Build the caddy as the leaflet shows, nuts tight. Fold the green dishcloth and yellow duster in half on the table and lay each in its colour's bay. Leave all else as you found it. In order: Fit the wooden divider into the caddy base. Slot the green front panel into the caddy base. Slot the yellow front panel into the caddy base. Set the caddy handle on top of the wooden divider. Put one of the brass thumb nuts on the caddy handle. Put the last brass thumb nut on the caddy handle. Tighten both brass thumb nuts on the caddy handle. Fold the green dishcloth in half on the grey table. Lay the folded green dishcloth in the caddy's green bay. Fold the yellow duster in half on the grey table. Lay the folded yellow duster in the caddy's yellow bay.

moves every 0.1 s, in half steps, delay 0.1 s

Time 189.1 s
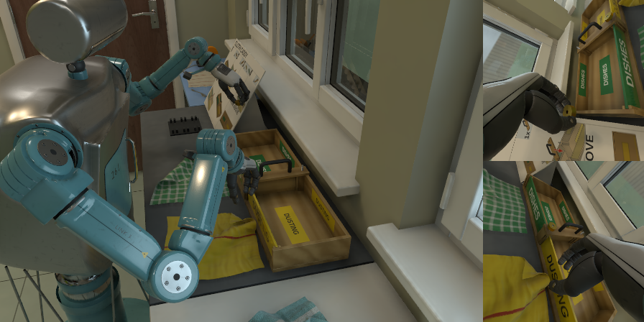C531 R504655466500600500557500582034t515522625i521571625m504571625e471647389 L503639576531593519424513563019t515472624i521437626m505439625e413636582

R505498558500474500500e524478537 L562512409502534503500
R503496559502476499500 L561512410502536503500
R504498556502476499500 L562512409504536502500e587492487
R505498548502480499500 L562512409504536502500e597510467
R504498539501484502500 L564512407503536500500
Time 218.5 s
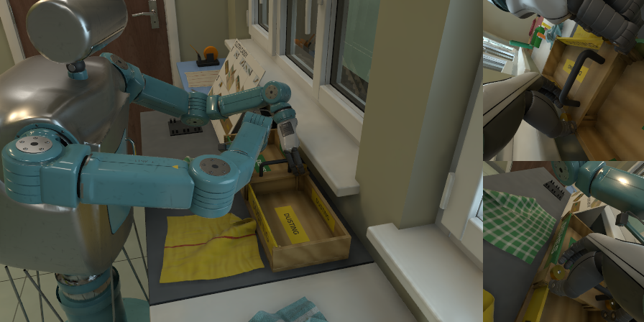C531 R511662502500600500495500600037t516521624i521573625m504573625e490611413 L543662505533594502495500600038t514479624i521426626m504426625e467637554

R490500517t499499500 L517502490
R480500500 L519500506
R479500491 L514500512
R477500492t505501500 L516502516t495500500
R476500497t506502501 L519502513
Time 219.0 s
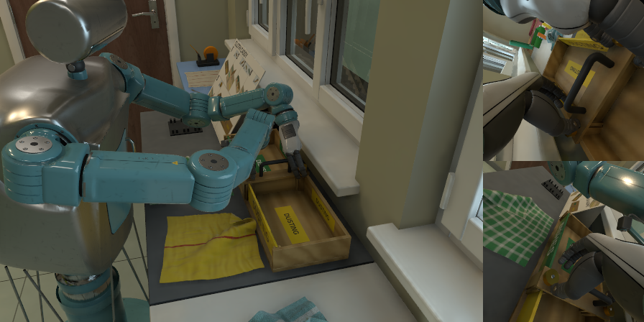C531 R510662504501600500495500600040t510519624i521573625m504573625e490611413 L545662504532595502495500600038t520479625i521426626m504426625e469636553

R476500505t507503501 L521500509t493500500
R476500507t506505500 L523500505t492498499
R477500499t505507500 L518500512t491496499
R483500487t503508499 L507500520t493494499
R513500476t499503499e504494478 L496500518
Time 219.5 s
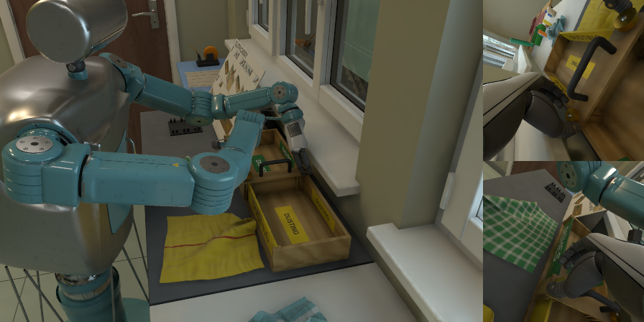C531 R504662504500600500495500600039t517519625i521573625m504573625e490611410 L549662507532595502495500600041t513482624i521426626m504426625e471634552

R539500479t497499500 L487500509t503499500
R553500502 Lt504501500
R544500527 L496500501t504501500
R517500530
R490500517
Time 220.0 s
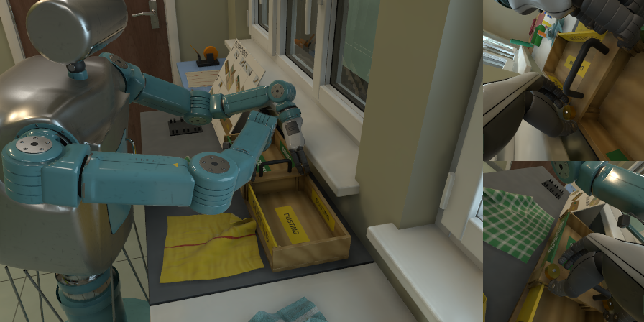C531 R512662503500600500495500600038t516521625i521573625m504573625e490611413 L548662509533595502495500600038t514479624i521426626m504426625e470634554

R480500500
R479500491
R477500492t504501500
R475500496t505502500
R474500504t506503499
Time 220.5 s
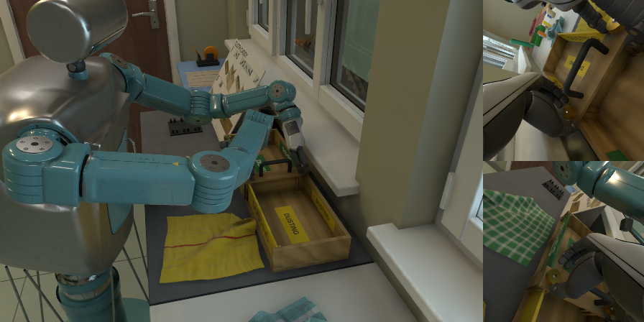C531 R508662503501600500495500600041t511517624i521573625m504573625e490611411 L548662509532595502495500600038t515479624i521426626m504426625e470634554

R474498509t507505499
R474498501t506507499
R483500487
R509500479t500503500e503494480
R531500478t498499500e502494486
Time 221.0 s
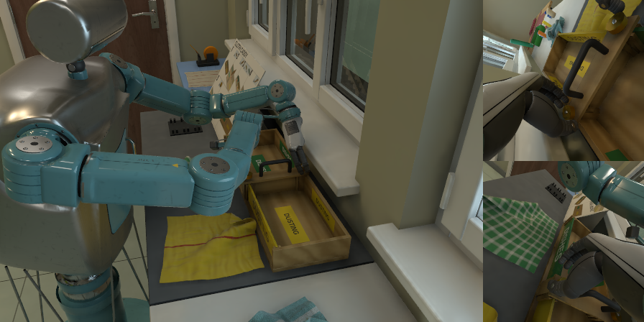C531 R503662503501600500495500600037t518522624i521573625m504573625e491611409 L548662509533595502495500600038t515479624i521426626m504426625e470634554

R530500486t497498500
Rt498498500
hold
hold
R500500500500482500500t499504500i500496500m500496500 L500500500499486498500t500496500i500506500m500504500
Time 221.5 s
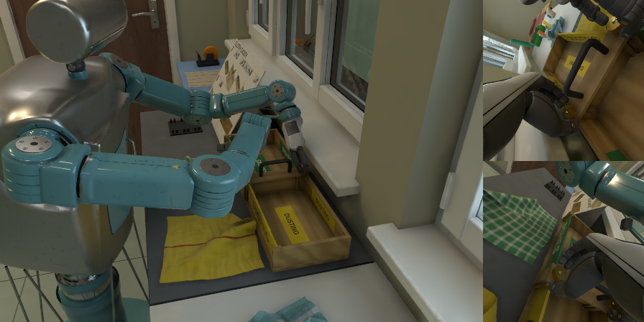C531 R508662500500600500495500600038t516521624i521573625m504573625e491610408 L548662509532595502495500600038t515479624i521426626m504426625e470634554

R500498500500462500500 L502498499499470498500
R498498501500452500500i500496500m500496500 L500498500500464500500t500496500m500504500
R500498500500452500500t500505500i500495500m500495500 L499498498500464500500t500497500i500503499m500501500
R500500500500456500500t500509500i500490500m500490500 L500500497500468500500t501489498i499508498m500503499
R500500500500462500500t500509500i500490500m500490500e494488539 L502500499500472500500t500497500i500505500m500504500
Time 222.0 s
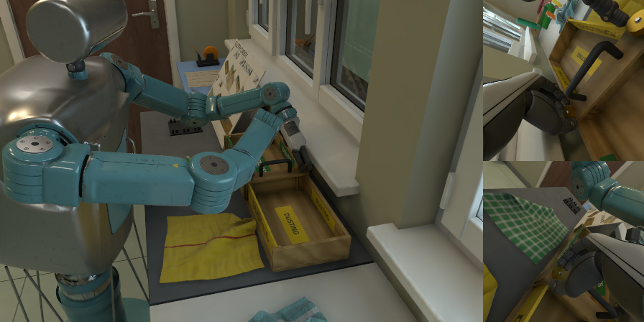C531 R508662500500600500465500594029t515525624i521568625m504568625e489612414 L548662509532594509472500596029t515475624i521432625m504431625e467637555

R500500500500478500500t500505501i500501500m500496500 L500500500500484500500t500494501i500498501m500509501
Rt501507498i500496498m500499499 L500500500t500497499i500502499m500499500
Rt501517494i499489496m500496497e503492500 Lt502486496i499509497m500501499
R500500500500504500500t502525490i499483494m501492496 L500500500500504500500t502480492i499515495m500503497
R500500500500524500500 L500500500500522500500t502485495i499511497m500502499
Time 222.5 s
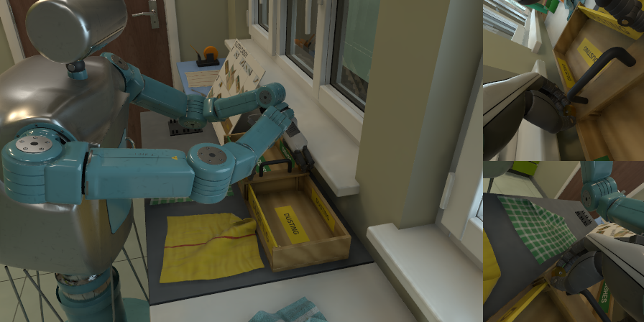C531 R508662500500600500449500586019t516530624i521563625m504564625e489610419 L548662509530594513460500591021t515470624i521435625m504434625e466638555

R500500500500548500500t501518494i499487496 L501500502500540500500t502484495i500512496m500502499
R500500500500560500500t501517495i499488497 L500498503500552500500i500513496
R500500500500562500500 L498500501500554500500t502481493i500514495
R502500499500562500500t502519494i499488496 L498500501500554500500i499515495m500502499
R502500499500564500500t504522492i499486495m500491497 L500500503500554500500t502478492i499517495m501504499
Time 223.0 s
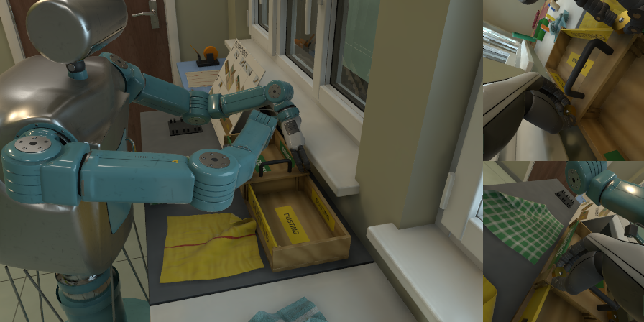C531 R507662500500600500486500599018t514530624i522562625m504564625e491608409 L548662510533594502493500600019t516469623i521435625m504436624e469634554

R503500498500564500500t505525491i498485494m500490496 L501500502500554500500t502476491i499519494m501505499
R503500498500560500500t506526490i498484494m500489496 L500498500501552502500
R504500499500538500500 L500500500501534502500t501476491
R506498498500516500500t508525491 L499500498
hold
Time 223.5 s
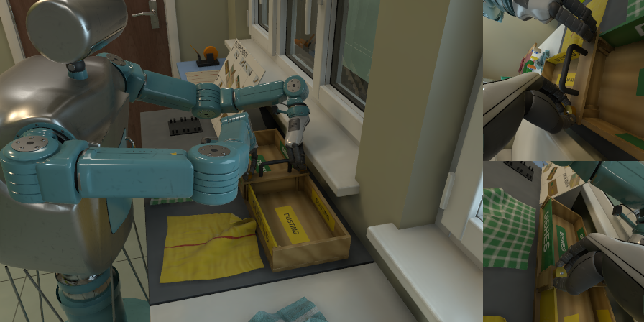C531 R507662500500600500534500594017t511530624i522561625m504564625e492602406 L548661510530594487535501594017t517469624i521437625m504438624e477626548

R505500497
hold
R500500500500500500500t509526490
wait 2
Lt499475491i499516494m500502500
R502500499t506516495i499491497m500493498 Lt499485495i499510497m500501500
R503500498t501503500i500498500m500499500 Lt500497500i500502500m500501500
R505500497t500499500i500501500m500501500 L500502497502498499500t500501500i500499500m500499500
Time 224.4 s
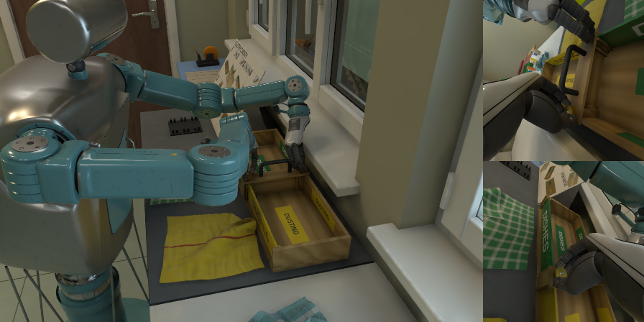C531 R507662500500600501535499594017t512530624i522561625m504564625e492602406 L548661510530594487536501593017t517469624i522437625m504438624e478626548

R505500497497498500500t500499500i500501500m500502500 L500502497502494499500t500501500i500499500m500498500
R505502497497484500500t500498499i499502499m500502499 L502502499500482500500t500501499i500498500m500497500
R503502498500458500500t500498500i499502500m500502500 L500502497501460502500i500498500m500497500
R502500499500436500500t500497500i499502500m500503500 L500502497501440502500i500498500
R502500499500424500500m500501500 L500500497500430500500
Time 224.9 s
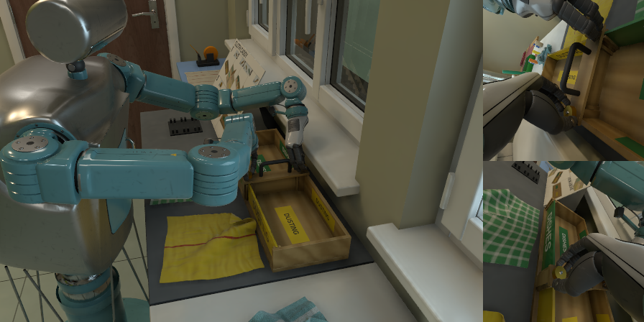C531 R507662500500600500521500598024t511527624i522565625m503567625e492603406 L548662509532595493522500597023t517473624i522434625m504436624e475629551

R500500500500420500500t504504501i499499500m501495500 L499500496500428500500t498501501i499504500m500501502
R498500501500424500500 L501500494500432500500t498502501m500507502
R498500501500438500500m500494500 L500500497499446498500i500505500m500503501
R498500501500466500500t501502499i500497499m500499499 L500500500499470498500t499499500i500502500m500501500
Rt501513496i500490497m500496498 L501502502500490500500t500487497i500507498m500503498
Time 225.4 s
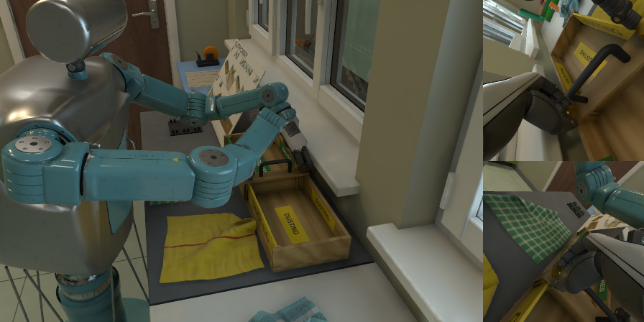C531 R508662500500600500458500591022t515528625i521566626m504564626e490609416 L548661509531594512464500593023t516475625i521436626m504438626e466637555

Rt502523492i500485495m501494497 Lt501478494i499514495m501507497
R500500500500506500500t502527490i499483494m501492496 L500500503501506502500t502473491i499518493m501509496
R500500500500530500500t501520493i499488496m501494497 L500500503500526500500t502475491
R500500500502552499500t502521493e514484451 L501500504500544500500t502475491i498518493m500510496
R500500500502560499500t503519494i499489497m500494498 L501500504500552500500t501479493i498516495m500509497
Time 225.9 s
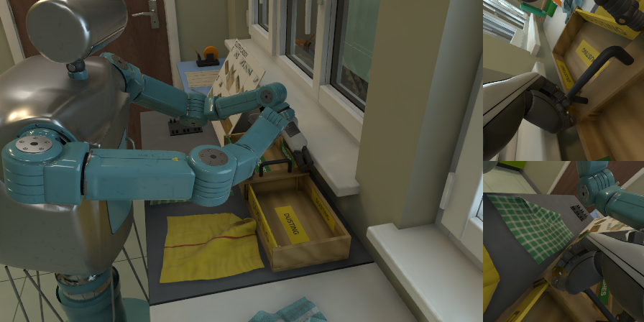C531 R508662500499600500461500592018t513530624i521563625m504563625e490610415 L548662509531594511467500594017t516470624i522438625m504438625e466637556

R500500500500562500500 L501502504500554500500t500477492i498517494
R501500502500564500500t507521493i499489496m500492497 L501502504500556500500t499476491i499519493
R503500500500564500500t509524492i499488496m500490497 L501502504501556502500t498476491
R506500498500564500500t506526491i499488496m500489496 L502502503501554502500t497476491i500520492
R509498499500556500500t506525490m500488495 L501502502501548502500t496476491
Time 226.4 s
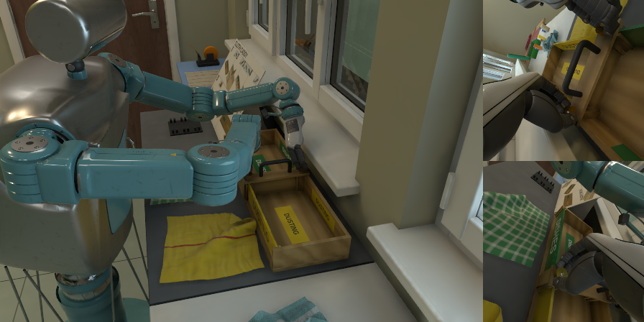C531 R506662500500600500516500599017t512531624i522560624m504565625e492602406 L548661510533594495515500599015t519469624i521437626m503440625e473630553

R509498499500534500500m500487495 L500502500500528500500
Rt508525491 L500502500500510500500
hold
R509500496499504498500
Lt494476491i497518493
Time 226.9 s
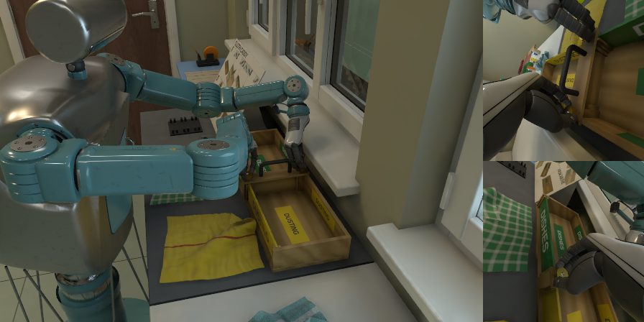C531 R506662500500600501539500592016t511531624i522559624m504566626e493600406 L548661510531594488536501593015t520469624i523438625m503441625e477626549

hold
R502500499500500500500
Rt509525490m500486494
hold
hold
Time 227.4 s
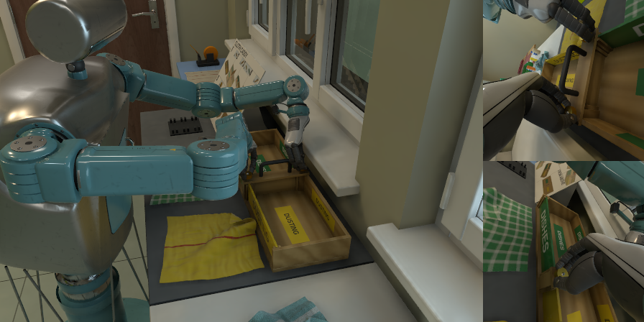C531 R506662500500600501539499592016t511532624i522559624m504566626e493600406 L548661510531594488536500593015t519469624i521438625m503441625e477626549

Lt493476490
R500500500500500500500
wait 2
Rt510525491
Rt506515496i499494498m501491497 Lt495485495i500512496m501504498
Rt501503500i500499500m500498500 Lt499497500i500502500m500501500
R503500498t500499500i500501500m500501500 L503504498503498500500t500501500i500499500m500499500
R508500497498502501500t500499500i500501500m500502500 L502502499503496500500t500501500i499499500m500498500
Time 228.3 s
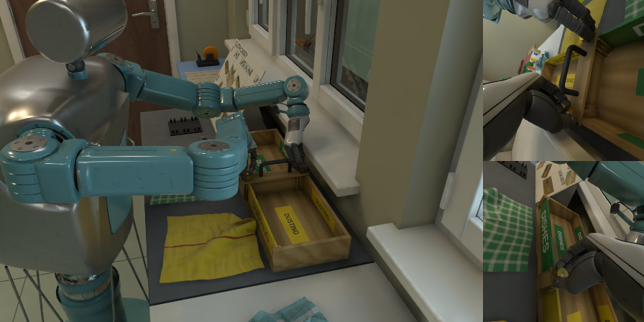C531 R506662500500600501539499592018t511530624i522560625m504567626e492600406 L548661510531594488535500594017t519471624i521437626m503441624e477626549

R512500496497500500500t500499499i500502499m500502499 L502504499500484500500t499502499i500498499m500497500
R510500497497494500500t500498500i500502500m500502500 L502504499500460500500t499502500i500498500m500496501
R506500498500488500500t503500500i499501500m500494499 L500502497500440500500t499503500i500496500m500495501
R503500498500486500500t503500501i499502501 L499500496500428500500
R503500498500488500500 L501500494500428500500t496496500i500505500m501500500
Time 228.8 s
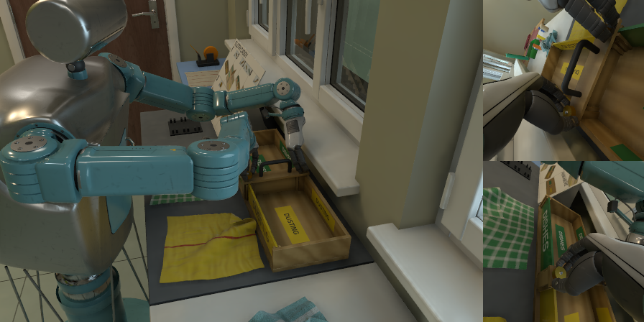C531 R507662500500600500533500594022t513528624i522564625m504566626e492600406 L548662509532595499503499600025t519474624i521433626m503435625e472631553

Rt502504499i499498499m501499499 L501498494500432500500t497491500i501506500m501500500
Rt502514496i499491497m501497498 L500498497500446500500t497491500i501504500
Rt502519494i499487496m501494498 L500500500497472500500t500494498i500505498m501502499
Ri499487496 Lt503484494i499512495m500506498
Rt502517494i499487496m500493497 L502500499500500500500t505475490i498518493m500509497
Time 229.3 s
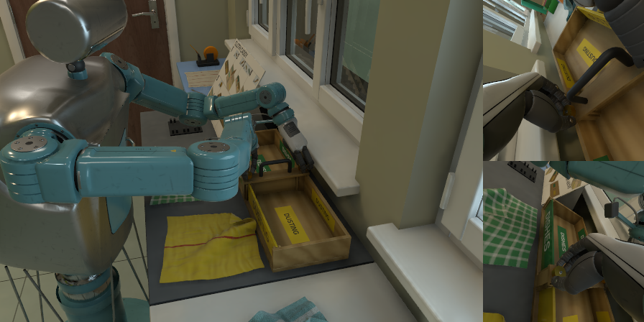C531 R508662500500600500530500596019t515531624i521564625m504565625e492600406 L548662509530595513460500592020t514471624i522435626m504435625e466637556

Rt502518494i499487496m500493497 L500500500500508500500
L500498500500526500500t505475491i499518494m501508498
Rt502519494i499486496 L500498503500544500500
L500500503500554500500
Rt502522492i499485495m501493497 L497500502500554500500
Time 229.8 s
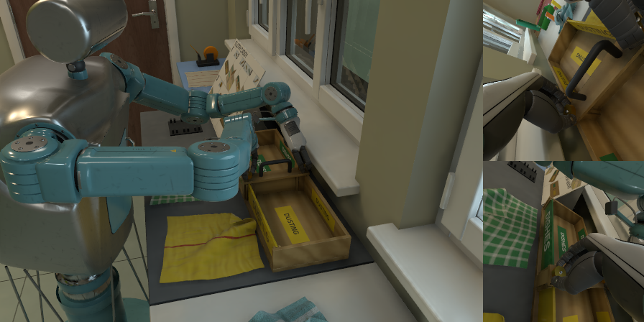C531 R508662500500600500530500596018t515531624i521564625m504564625e492600406 L548662510532594506481500598017t518469624i522435626m504438625e467635556

Rt502524491i499483494m501492497 L496500501501554502500t500476491i499520492m500506497
L496502501501556502500
L498504501501556502500
L498502501501546502500t496477491i498518493
L497502500501526502500
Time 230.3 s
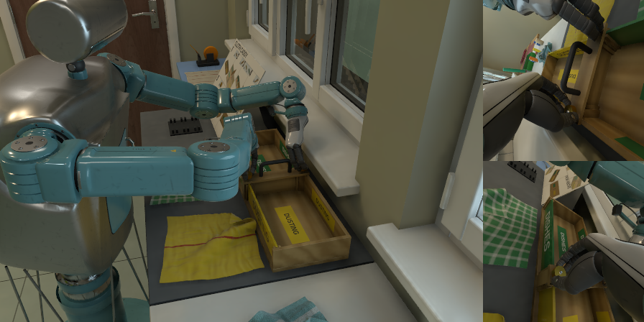C531 R508662500500600500530500596018t515531624i521564625m504564625e492600406 L548661510532594490529500596014t523468623i522437625m503441624e475628551

Lt493478491
hold
L496502498501502502500
hold
Lt491479492i498516494
Rt502520493i499486495m500493497 L496502498501498502500t490482493i498515495m502502499
Rt502519494m500494498 L496502498501494502500t490483494i499514496
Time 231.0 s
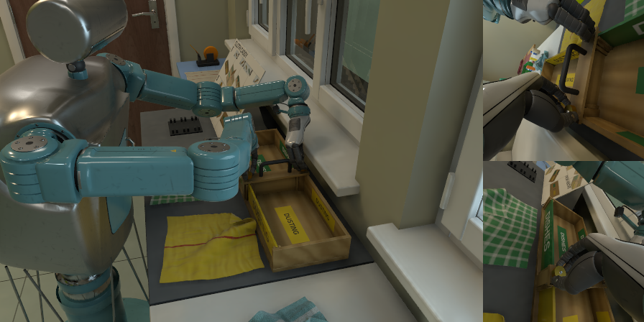C531 R508662500500600500530500596018t515531624i521564625m504564625e492600406 L548661510531594488536500593014t522468623i521436625m503441624e478625549

Rt502517494i499487496 L498504497501488502500t489485494i500513496
Rt501517495i499488496 L498504497501484502500t489485495i499515495m502502499
Rt501516495m501495498 L498504497501484502500t490485495i499514496
Ri499489496 L498504497501484502500t491485495i499513496m501502500
L499504498501488502500t493485495
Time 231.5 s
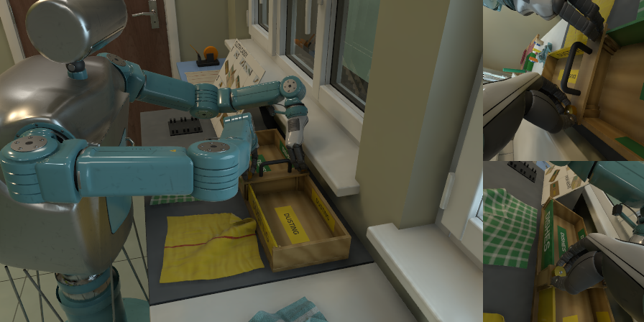C531 R508662500500600500530500596018t515531624i521564625m504564625e492600406 L548661510532594492524500597016t517469624i522437626m504440624e475628551

Rt501513496i499491497m500496498 Lt495487496i499510497m501501500
Rt500505498i500496499m500498499 L500506497501498502500t500495499i499504499
Rt500499500i500500501m499500500 Lt503501500i499500500m500500499
Rt500499500i500501500m500501500 Lt502501500i500499500m500499500
Rt500498500i500501500m500502500 L500504500t501501500i500498500m500498500
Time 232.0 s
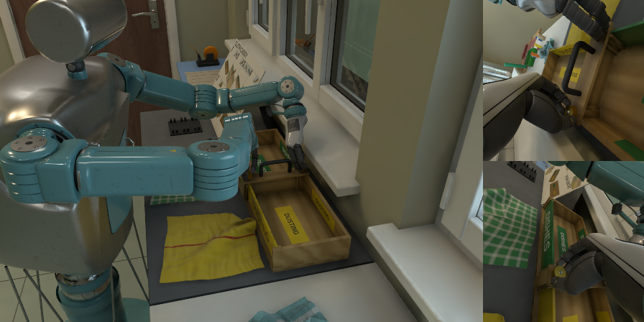C531 R508662500500600500530500595022t515529624i522566626m503566625e492600406 L548661509532595494520500598019t516472624i522435626m504440624e474629552

Rt500498500i500502499m501502500 L500504500t501501500i500498500m500496501
Rt500495500i500504500m500505500 Lt500504500i500495500m500493501
Ri499505500m500504500 Lt499506500i499495500m500490501
Ri499503500 Lm500492500
Lt499502500m500496500
Lt499500500m501500500
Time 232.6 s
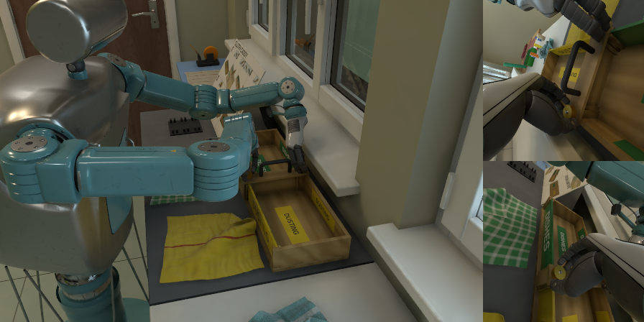C531 R508662500500600500530500595031t515524624i521571625m504570625e492600406 L548662509531595494520500598032t516477624i521430626m504430625e474629552

Lm500501500
L500498500
R500492500 L497492500
R500480500 L496486501
R493466497 L491476504
R485458493500498500500t501498500i500501500m500501500 L484468512
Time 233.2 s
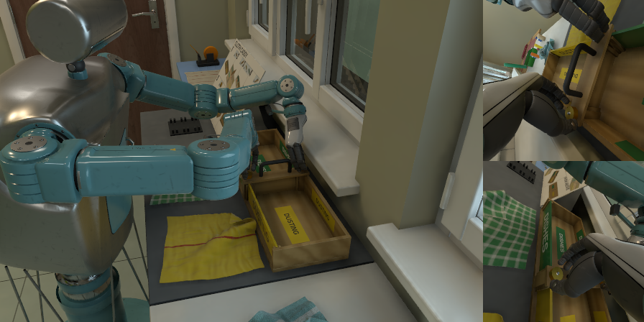C531 R508659500500600500530500595032t515524624i521571625m504570625e493599406 L547660510532595494520500598033t515477624i521429626m504429625e474629552

R488458467500492500500e503470463 L473454524
R495466432500482500500m500501500e502476430 L461442535500498500500t500501500i500499499m500499500
R507482404500474500500e496494409 L441448528501494509500
R515496393500470500500e490510404 L420464508503488518500
R519504393498470501500 L411482490503482525500
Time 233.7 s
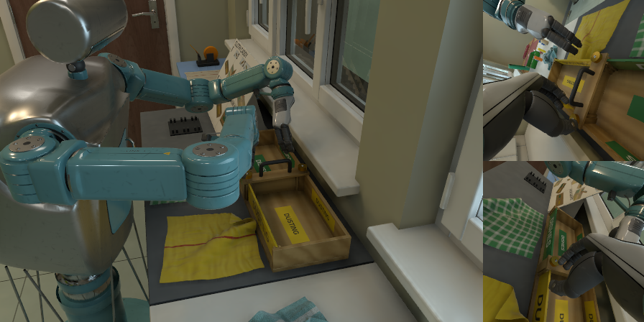C531 R507651481501600500513499599034t515522624i521572625m504571625e492595387 L534647515527596496515500599034t515478624i521428625m504429625e468627563

R520504397498472501500 L410498478503480528500
R515502415498478501500 L413504474501480529500
R510502439501484502500 L418504475501480529500
R507502468500490500500 L436502482499484523500
R503502488 L453502487499490516500
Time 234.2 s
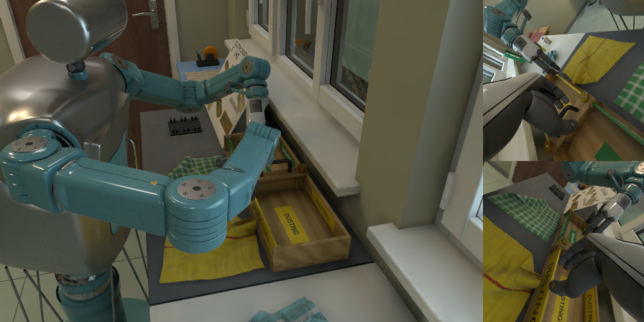C531 R511651463500600501496499600035t515522624i521572625m504572625e488599373 L513647510506600501499499600034t515478624i521428625m504429625e461631568

L475502493500494510500
L490502497
hold
L500500500
hold
B499501501
